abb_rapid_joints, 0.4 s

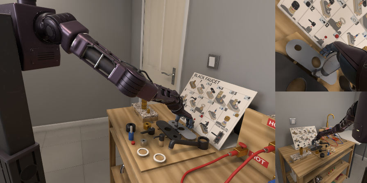R joints 14 56 -26 61 39 -36 41, 448 -537 35, -1 0 -100, 80 -59 0, 55, tips 12 6 105, 18 74 106, 3 75 105, -10 76 102, -23 77 91. Torso joints 836. Base. Camera -338 -715 474, 82 47 -31, 51 -86 3
MoveAbsJ [13.6,56.4,-25.8,61.0,38.5,-36.0,40.9], vmax, fine, tool0;
g_MoveTo 55.5;
Set_thumb [12.5,6.5,104.6];
Set_index [17.6,74.5,105.6];
Set_middle [3.4,74.6,105.3];
Set_ring [-10.4,75.6,102.3];
Set_little [-22.8,77.3,90.7];
Set_torso [835.6];
Set_base [0.0,0.0,0.0];

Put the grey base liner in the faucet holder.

MoveAbsJ [13.4,56.3,-25.7,61.1,38.0,-35.9,41.3], vmax, fine, tool0;
g_MoveTo 78.2;
Set_thumb [12.4,-5.8,104.6];
Set_index [17.7,84.6,105.6];
Set_middle [3.4,84.7,105.3];
Set_ring [-10.4,84.9,102.3];
Set_little [-23.8,84.3,87.7];
